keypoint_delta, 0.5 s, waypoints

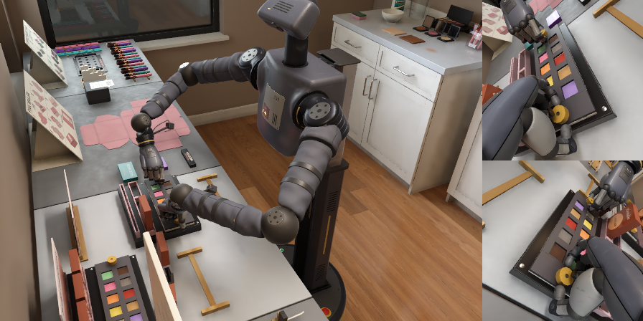R -297 980 1303, 0 100 0, 42 1 -91, 19, tips 17 23 106, 17 71 107, 7 43 73, -9 39 64, -22 40 58. L -196 980 1070, 0 100 0, 49 0 -87, 19, tips 17 -23 107, 17 -70 107, 7 -44 73, -10 -40 64, -21 -39 59. Base. Camera 1019, 1 56 83, 100 -1 0

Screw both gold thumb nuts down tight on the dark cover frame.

R499500500503499493496499509t501507500i501495500m500501501r499501502l500500501 L500499501495501507503501491t500492500i500505501m500500500r500500502l500500501 B500500500
